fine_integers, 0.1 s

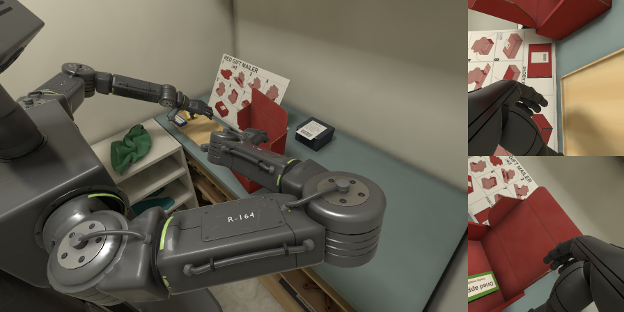R 498 -61 1002, 35 3 -94, 88 32 34, 66, tips 13 0 104, 18 79 105, 3 78 106, -11 79 102, -23 80 90. L 593 361 871, 38 34 -86, -68 73 -2, 72, tips 12 3 105, 18 -81 105, 3 -81 105, -10 -82 102, -22 -79 90. Base. Camera 124 -425 1488, 45 55 -70, 74 -67 -6
49805,-6080,100182,16574,23133,3332,6635,1269,-41,10431,1802,7874,10527,331,7835,10555,-1078,7910,10243,-2299,7962,8997,59251,36079,87145,-9629,24444,2418,7158,1243,274,10470,1760,-8142,10545,321,-8147,10516,-1046,-8232,10205,-2242,-7929,8999,0,0,0

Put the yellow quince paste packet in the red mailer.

49803,-6099,100160,16577,23132,3335,6631,1294,-30,10430,1800,7929,10539,329,7851,10556,-1073,7886,10240,-2300,7974,9010,60709,42843,86188,-11821,23463,3166,7135,1249,272,10473,1757,-8138,10547,325,-8125,10515,-1043,-8250,10202,-2312,-8201,8837,10,3,-2
